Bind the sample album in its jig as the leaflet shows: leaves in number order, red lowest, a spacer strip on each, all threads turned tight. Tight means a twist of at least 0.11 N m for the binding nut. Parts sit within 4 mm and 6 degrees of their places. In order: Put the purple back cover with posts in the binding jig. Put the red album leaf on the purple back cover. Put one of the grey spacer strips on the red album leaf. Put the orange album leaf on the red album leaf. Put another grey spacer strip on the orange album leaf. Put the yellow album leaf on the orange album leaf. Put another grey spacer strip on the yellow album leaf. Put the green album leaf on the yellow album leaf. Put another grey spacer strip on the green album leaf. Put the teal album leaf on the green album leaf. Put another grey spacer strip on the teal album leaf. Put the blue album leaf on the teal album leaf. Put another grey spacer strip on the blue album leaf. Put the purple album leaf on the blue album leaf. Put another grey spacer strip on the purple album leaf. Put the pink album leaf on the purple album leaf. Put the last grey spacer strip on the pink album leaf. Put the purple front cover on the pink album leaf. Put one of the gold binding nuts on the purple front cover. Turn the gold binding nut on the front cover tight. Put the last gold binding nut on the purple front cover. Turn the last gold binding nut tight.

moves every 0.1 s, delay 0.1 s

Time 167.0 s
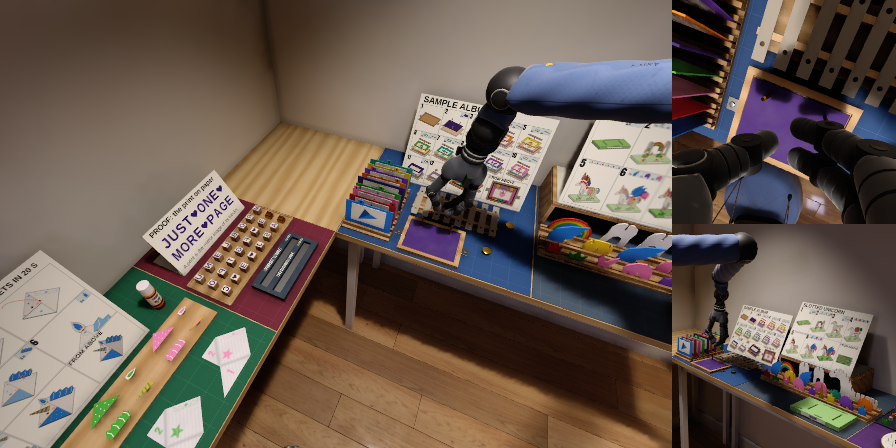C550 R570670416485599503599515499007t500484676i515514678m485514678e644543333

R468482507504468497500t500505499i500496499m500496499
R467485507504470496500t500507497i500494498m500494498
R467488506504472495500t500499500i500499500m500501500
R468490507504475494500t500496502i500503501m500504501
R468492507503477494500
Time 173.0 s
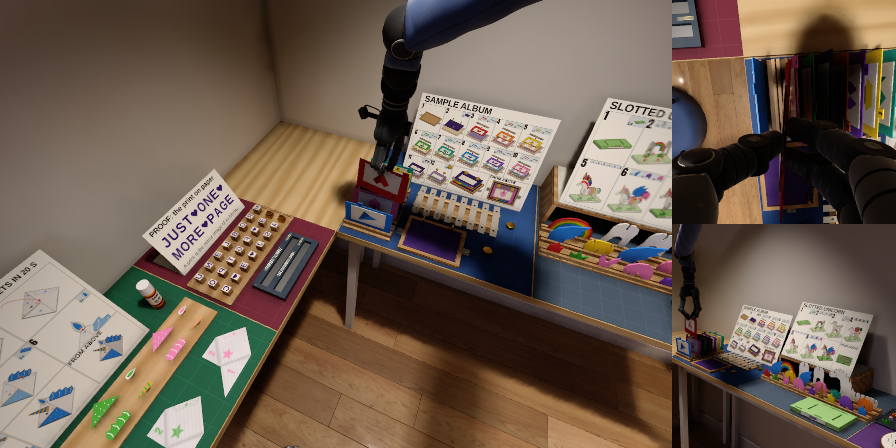C550 R532641425496599511561494579000t500490676i515509677m485510677e601492344

R532487484516531509500e563504471
R527493482516531511500e557509473
R523497481515531512500e550514476
R519501481514529513500e545522480
R516505481513527513500e550541483
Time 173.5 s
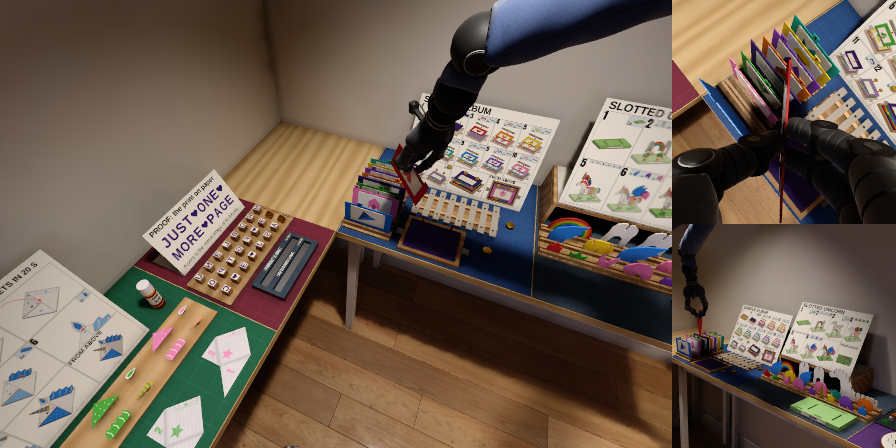C550 R548637417493590543596493528000t500490676i515509677m485510677e630497330

R515507482513527514500e548551486
R514510483513527515500
R512512482513527516500
R509514482514527518500
R508517483514527519500
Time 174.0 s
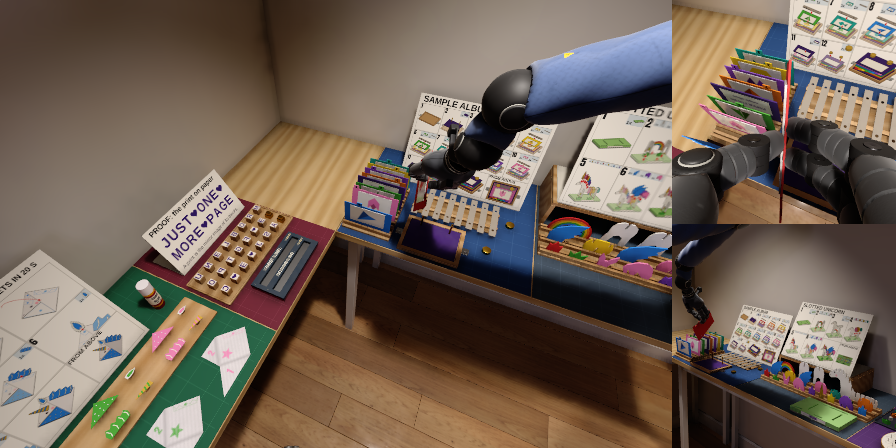C550 R556642408498575566595521478000t500490676i515509677m485510677e647518324

R508520483514527520500e511541503
R506522484515526521500e506544508
R505524486516526521500
R505526488517525521500
R504528489517524521500
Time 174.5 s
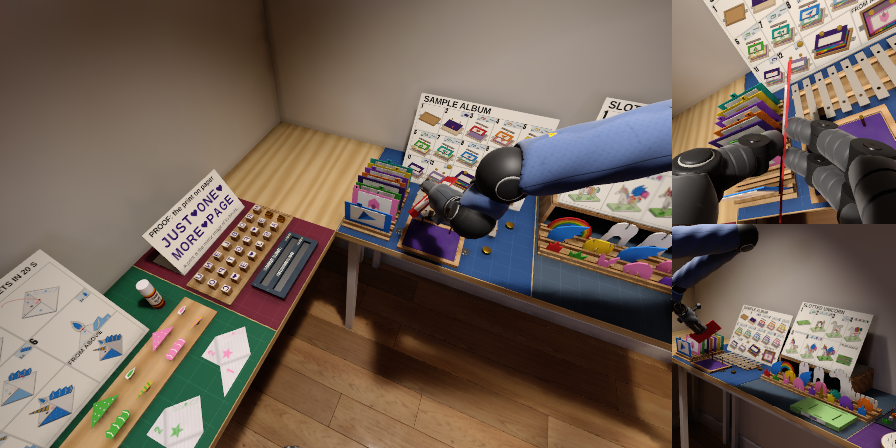C550 R561653400510555583559564450000t500490676i515509677m485510677e650543328

R503529489517523521500
R501529490518522521500e471529528
R497529494520521520500e459526537
R497532497521521519500e461538530
R499528498518518516500e472541518
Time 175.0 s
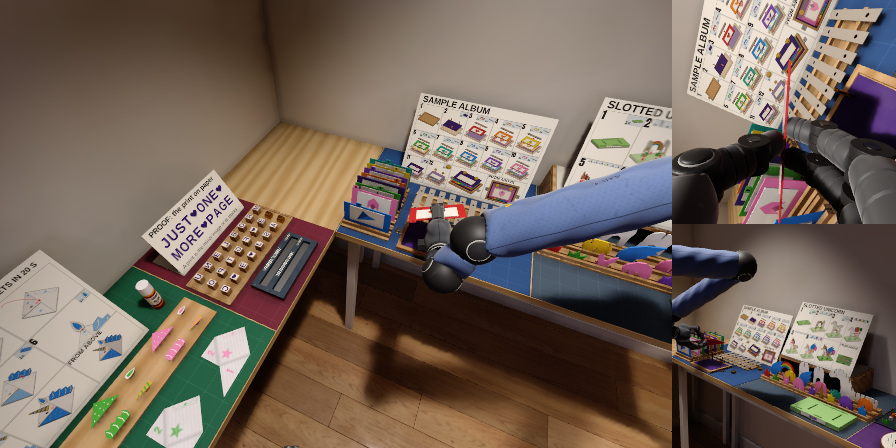C550 R564669397531533589507593463000t500489676i515509677m485509677e640569338

R501519499513512511500e483531508
R501510499507506505500e491516503
hold
hold
R497499499500500500500
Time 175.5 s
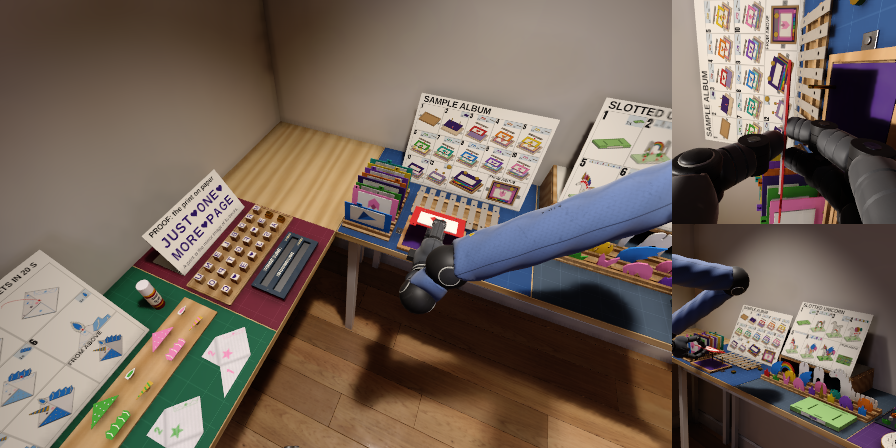C550 R565677396541523588489597479000t500489676i515509677m485509677e635578340

hold
R499503500
R500508500499499500500e499503500
R500511499e499506499
R500512499499499500500e498507500
